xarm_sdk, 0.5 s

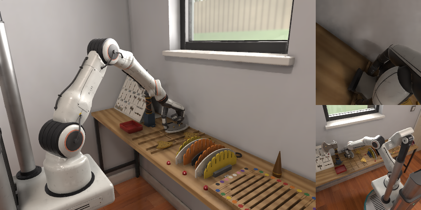R 724 273 26, 0 0 -100, 100 2 0, 47, tips 21 19 176, 21 113 178, 9 62 106, -14 57 94, -30 55 85. Base. Camera -50 -785 555, 51 81 -29, 84 -55 -4
arm.set_servo_cartesian([723.5, 272.6, 26.3, -180.0, 0.0, 91.0])
arm.set_gripper_position(293)
arm.move_thumb(21.2, 19.2, 176.4)
arm.move_index(21.5, 113.4, 177.6)
arm.move_middle(8.9, 61.6, 105.5)
arm.move_ring(-14.3, 57.4, 93.6)
arm.move_little(-30.5, 55.4, 84.8)
base.move(0.0, 0.0, 0.0)

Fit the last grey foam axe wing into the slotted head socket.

arm.set_servo_cartesian([723.4, 272.6, 26.0, -180.0, 0.0, 91.0])
arm.set_gripper_position(227)
arm.move_thumb(21.1, 26.8, 176.5)
arm.move_index(21.5, 105.5, 177.7)
arm.move_middle(8.9, 61.5, 105.6)
arm.move_ring(-14.4, 57.4, 93.5)
arm.move_little(-29.5, 55.6, 84.4)
base.move(-0.1, 0.0, 0.0)
